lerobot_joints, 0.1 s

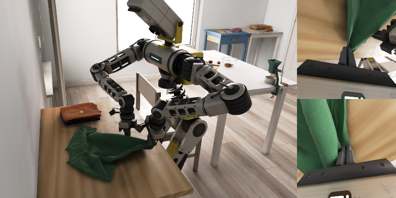R joints 69 4 -104 100 -114 77 143, 289 69 15, 0 6 -100, -67 -74 -4, 5. L joints 94 84 -127 139 -102 50 46, 247 216 82, 0 -37 -93, -13 -92 37, 3. Torso joints 372. Base. Camera 713 1041 710, -44 -80 -41, -88 47 3
{"right_j1.pos": 68.7, "right_j2.pos": 4.0, "right_j3.pos": -103.7, "right_j4.pos": 100.4, "right_j5.pos": -114.4, "right_j6.pos": 76.5, "right_j7.pos": 143.1, "right_grip.pos": 4, "left_j1.pos": 93.9, "left_j2.pos": 83.5, "left_j3.pos": -126.6, "left_j4.pos": 139.3, "left_j5.pos": -102.2, "left_j6.pos": 50.3, "left_j7.pos": 46.4, "left_grip.pos": 2, "t1.pos": 371.6, "forward.pos": 0.0, "left.pos": 0.0, "turn_left.pos": 0.0}

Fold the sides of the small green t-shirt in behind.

{"right_j1.pos": 68.6, "right_j2.pos": 3.9, "right_j3.pos": -103.9, "right_j4.pos": 100.1, "right_j5.pos": -114.6, "right_j6.pos": 76.5, "right_j7.pos": 143.1, "right_grip.pos": 0, "left_j1.pos": 93.9, "left_j2.pos": 83.6, "left_j3.pos": -126.6, "left_j4.pos": 139.3, "left_j5.pos": -102.1, "left_j6.pos": 50.3, "left_j7.pos": 46.2, "left_grip.pos": 1, "t1.pos": 371.4, "forward.pos": 0.0, "left.pos": 0.0, "turn_left.pos": 0.0}
